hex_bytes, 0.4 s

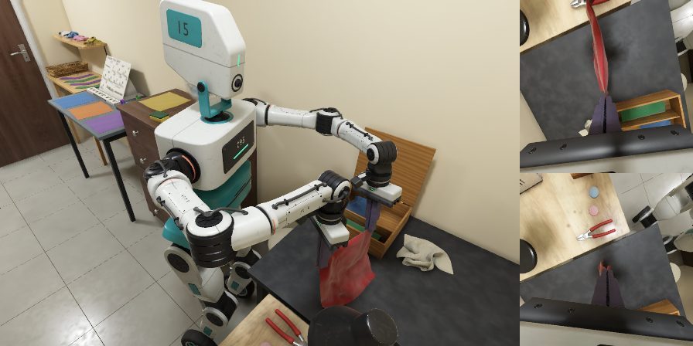R 171 671 523, 2 100 -3, -27 4 96, 2. L 346 669 656, 7 99 -9, -60 11 79, 2. Base. Camera 883, 0 58 82, 100 0 0

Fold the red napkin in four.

8FCA898EA7B682669FFFF7FBABD8BD71B7FF7FBFFF800800800
